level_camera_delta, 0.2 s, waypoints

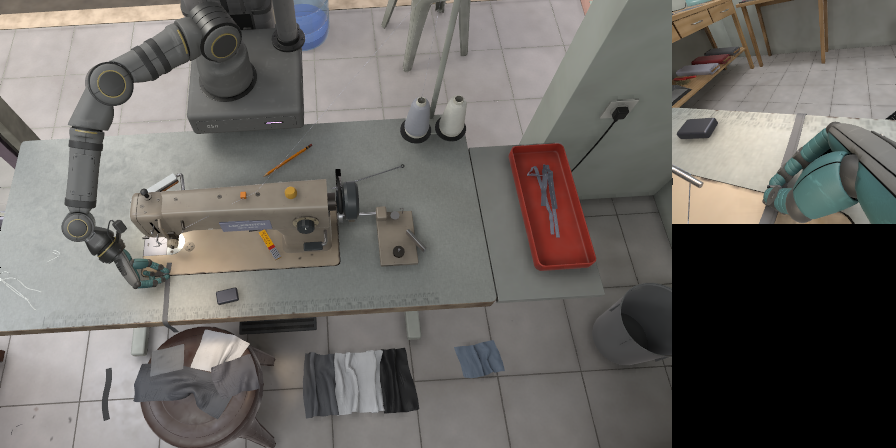R -432 1166 421, 77 61 20, 4 27 -96, 0, tips 12 33 104, 14 46 105, 6 37 57. Base. Camera 1942, -2 91 42, 100 2 0

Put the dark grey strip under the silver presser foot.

R499500517502500498500t501504499i501496499m500500499 B500500500
